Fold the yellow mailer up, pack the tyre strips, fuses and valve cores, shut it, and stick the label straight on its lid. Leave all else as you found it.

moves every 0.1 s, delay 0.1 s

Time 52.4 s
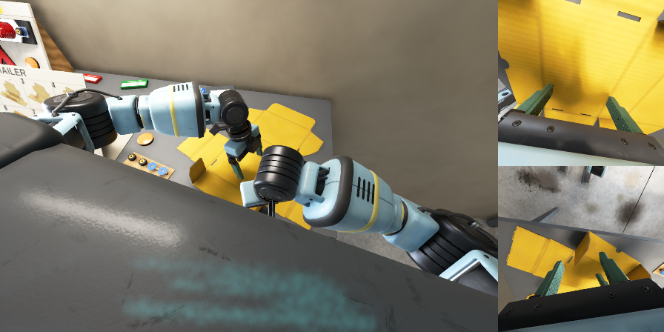C557 R510627302492598519403497475066e586590269 L505641340521597485556500583100e421574323 E521556

R499514493499481496500 L504501496
R500522496500488498500e503501497
R500519498500494499500
R500511499500497499503
hold
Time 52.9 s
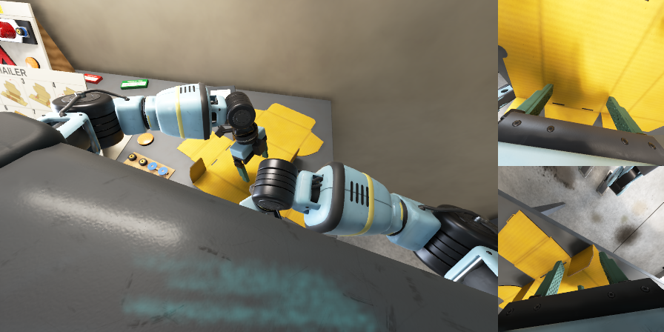C557 R510633299493598517416504446066e587588269 L508641338521597486556500583100e424574323 E521556

hold
hold
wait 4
R500501498 L500501498
hold
R500501498
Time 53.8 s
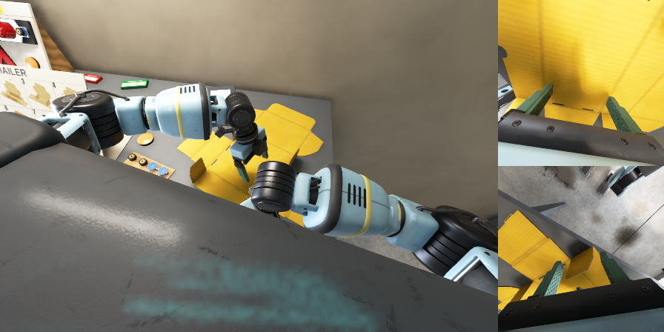C557 R510635299494598517417504445069e587589269 L508641338522597485556500583100e424574323 E521556

hold
hold
L499515499
R500501501 L497528500
R500506502 L497527500
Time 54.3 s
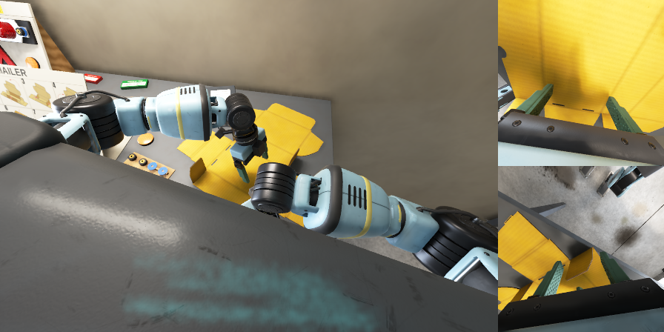C557 R510635299494598517417504445069e587589269 L508643337522597485556500583100e424575323 E521556

R500510504 L500516500
R502512506 L500516500
R504508509
R506500512
R507492514
